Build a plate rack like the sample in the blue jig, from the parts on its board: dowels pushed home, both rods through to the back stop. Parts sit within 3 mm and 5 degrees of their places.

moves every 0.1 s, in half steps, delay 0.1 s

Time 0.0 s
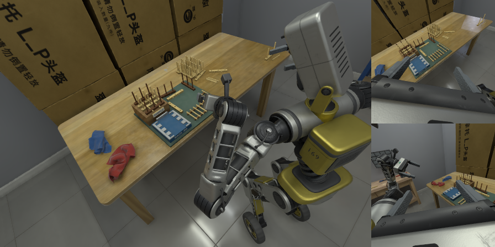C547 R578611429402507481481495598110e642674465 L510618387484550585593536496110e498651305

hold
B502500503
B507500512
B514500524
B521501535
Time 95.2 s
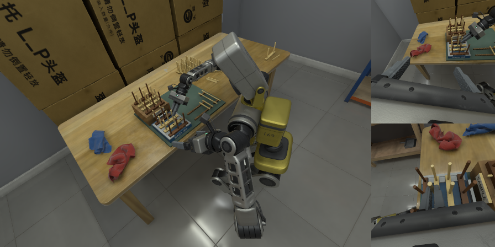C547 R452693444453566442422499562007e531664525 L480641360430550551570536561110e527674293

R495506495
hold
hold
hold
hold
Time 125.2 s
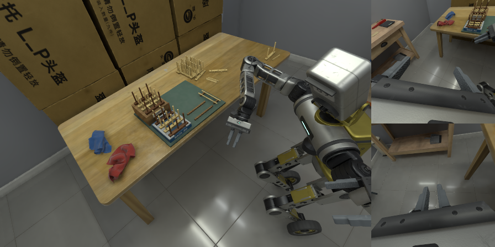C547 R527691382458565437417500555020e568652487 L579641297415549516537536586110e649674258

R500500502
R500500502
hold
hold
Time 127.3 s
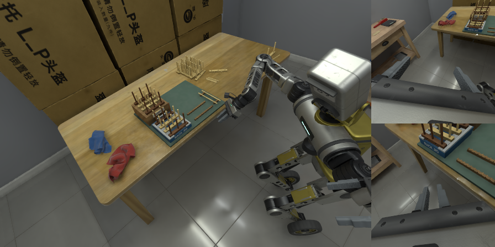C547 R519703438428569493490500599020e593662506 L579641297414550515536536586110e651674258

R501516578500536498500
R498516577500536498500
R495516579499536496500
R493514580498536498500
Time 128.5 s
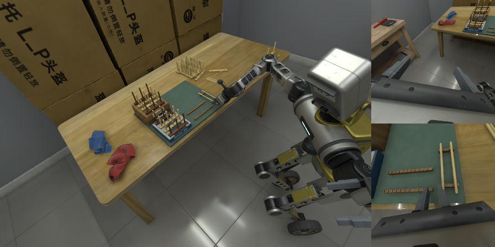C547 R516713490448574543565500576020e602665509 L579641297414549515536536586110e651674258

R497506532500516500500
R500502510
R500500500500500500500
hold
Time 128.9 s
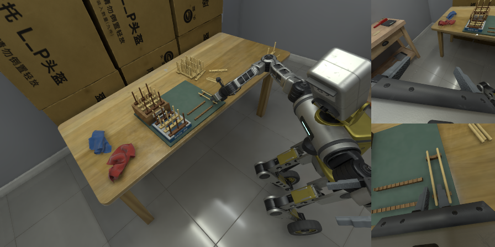C547 R516715498455574549574500567020e601665508 L579641297414550515536536586110e651674258

R500500500
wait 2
R497512503
R494524507
R492530507e490496498 Le500498500
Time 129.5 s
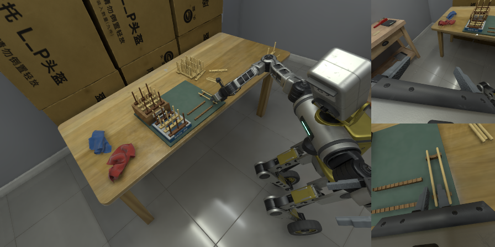C547 R515716498455574549574500567020e601665508 L579641297414550515536536586110e651674258

R492528507
R495516505
hold
hold
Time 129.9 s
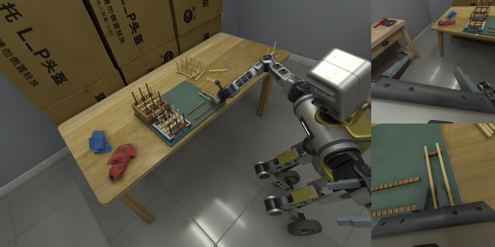C547 R514721500455574549574500568020e600665508 L579641297414550515536536586110e651674258

R498498500500500500480
hold
R500500500
hold
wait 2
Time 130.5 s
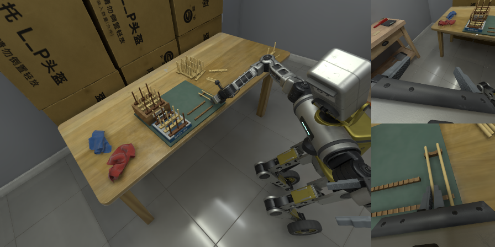C547 R514721499455574549574500568006e600665508 L579641297414550515536536586110e651674258

R502472482
R505450460
R501460431
R495486409
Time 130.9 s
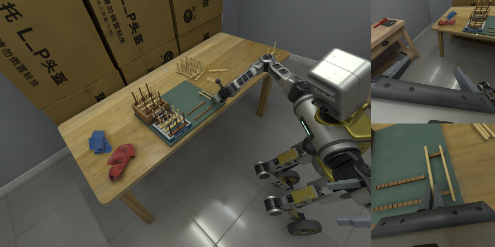C547 R515714494454574549574500568006e599664508 L579641297414549515536536586110e651674258

R493498398
R493498398
R493500398e420488454
R494500396
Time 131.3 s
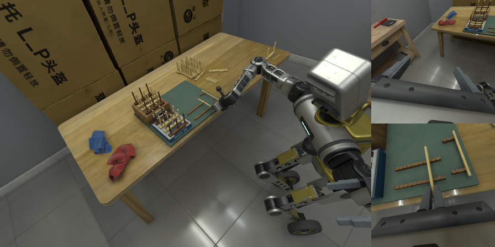C547 R513714472455574549574500568006e584663502 L579641297414550515536536586110e651674258

R494498396
R493500398
R493500398
R492498398e433494420
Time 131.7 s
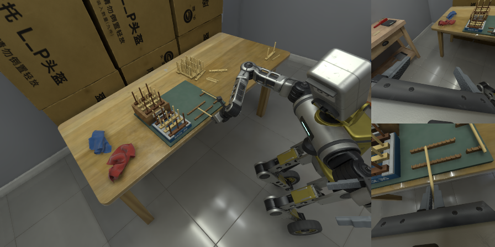C547 R511713449455574550574500568006e567661489 L579641297414550515536536586110e651674258

R485500399e439482413
R474500402e445476404
R458502409
R443502414
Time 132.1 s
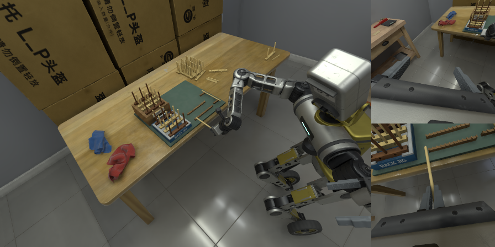C547 R507713428455574550574500567006e553658470 L579641297414550515536536586110e651674258

R433506420
R428504427
R427506429
R428506435
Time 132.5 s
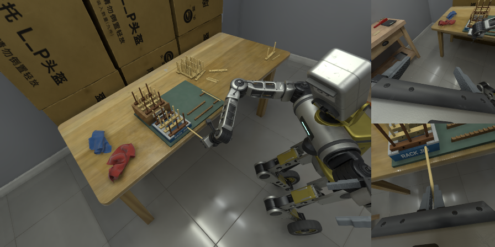C547 R492714411455574550574500567006e546660451 L579641297414550515536536586110e651674258

R434504457
R446502484
R469500499
R489500504
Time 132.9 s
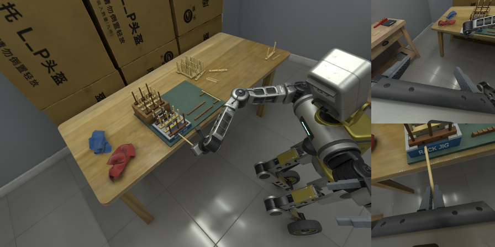C547 R480715403455574550574500567006e545663435 L579641297414550515536536586110e651674258

hold
hold
hold
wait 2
R492500507
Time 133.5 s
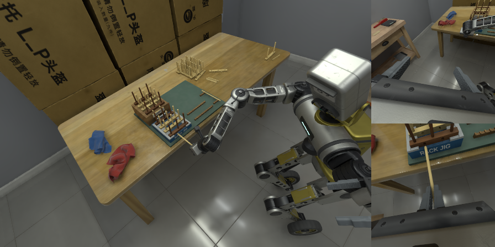C547 R479715403455574549574500568006e545663435 L579641297414550515536536586110e651674258

R487500514
R487500514
R490500510
hold
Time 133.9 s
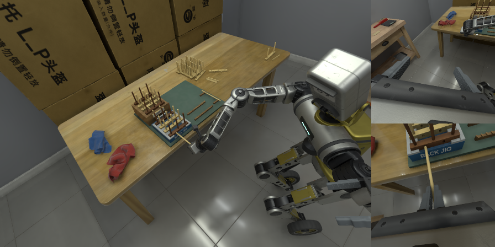C547 R477715405455574549574500568006e545663435 L579641297414550515536536586110e651674258

hold
hold
R486500515
R470500532
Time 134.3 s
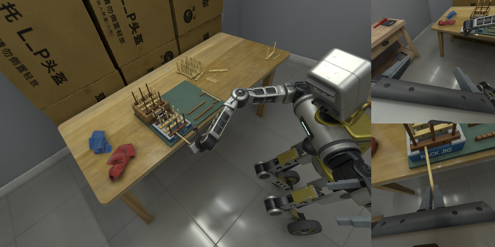C547 R476715406455574549574500568006e545663436 L579641297414550515536536586110e651674258

R463500539
R465500539
R465500539
R465500539
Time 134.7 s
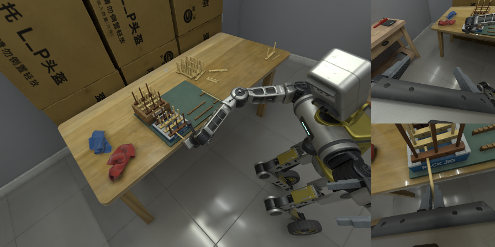C547 R469715415455574549574500568006e545664437 L579641297414550515536536586110e651674258

R465500537
R466500536
R466500536
R468500534
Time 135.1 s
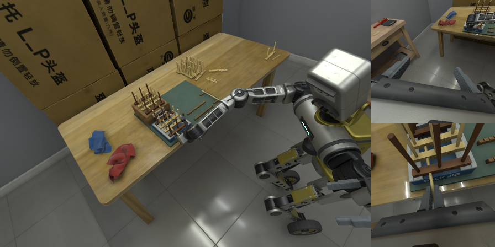C547 R461715423455574549574500568006e545665437 L579641297414550515536536586110e651674258

R479500522
hold
hold
hold
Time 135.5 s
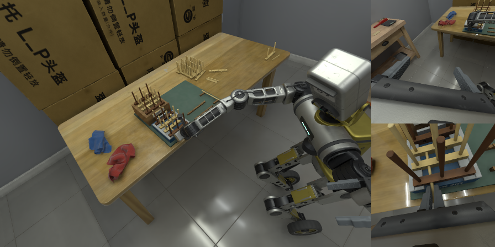C547 R458715427455574549574500568006e545666436 L579641297414550515536536586110e651674258

hold
R500498500500500500516
hold
R500500500
hold
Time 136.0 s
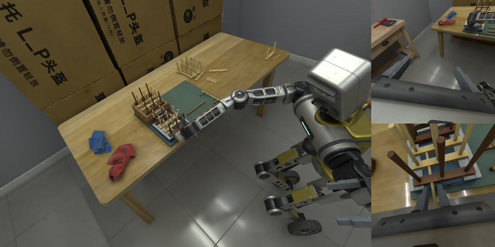C547 R458715427455574549574500568022e545666436 L579641297414550515536536586110e651674258

hold
hold
R522502476
R543504454
R551502446
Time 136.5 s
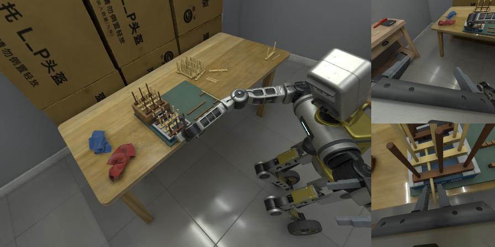C547 R461715423455574549574500568022e545666436 L579641297414550515536536586110e651674258

R548502451
R529502470
R510500490
hold
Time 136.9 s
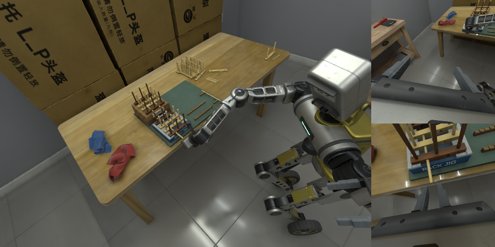C547 R469716415454574550574500568022e545664438 L579641297414550515536536586110e651674258

hold
R498500500500500500478
hold
R500502500
hold
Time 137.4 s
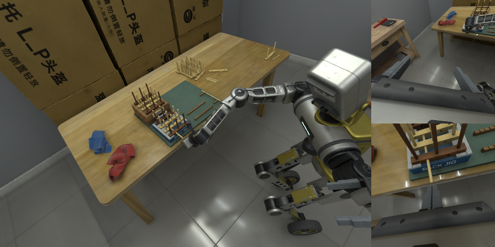C547 R469716415455574549574500568000e545664437 L579641297414550515536536586110e651674258

hold
hold
R498500502
R487500514
R474500527
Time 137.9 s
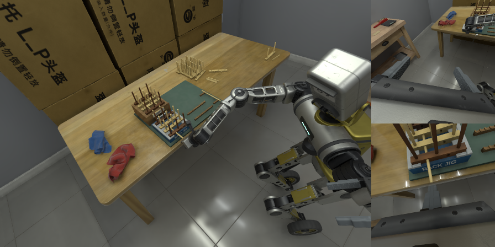C547 R468716415455574549574500568000e545664437 L579641297414550515536536586110e651674258

R468500536
R468500534
R471498530
R476498527
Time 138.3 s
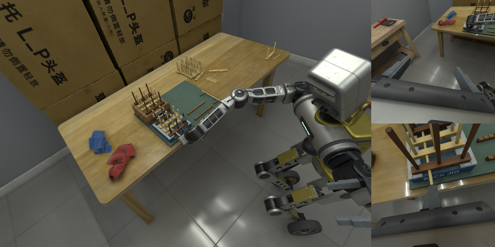C547 R462716422455574549574500567000e545665437 L579641297414550515536536586110e651674258

R484500519
R489502512
hold
hold
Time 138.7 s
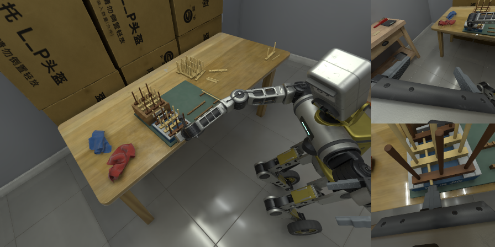C547 R458716426455574549574500568000e545666436 L579641297414550515536536586110e651674258

hold
R513470495
R528446492500502500522
R545454520
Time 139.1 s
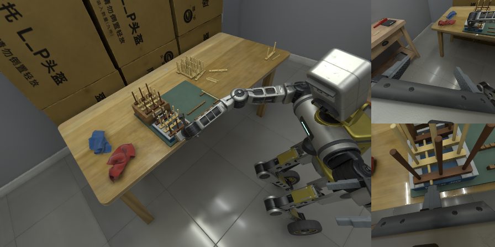C547 R460712425455574549574500568000e545665437 L579641297414550515536536586110e651674258

R555480559
R560494583
R559498585
R559500585500500498500e541482601
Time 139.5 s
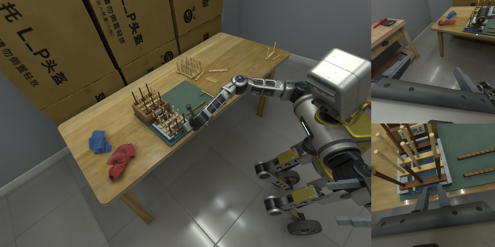C547 R472707437454574549574501567022e548659457 L579641297414549515536536586110e651674258

R559502587
R559502587
R559502587
R557502584
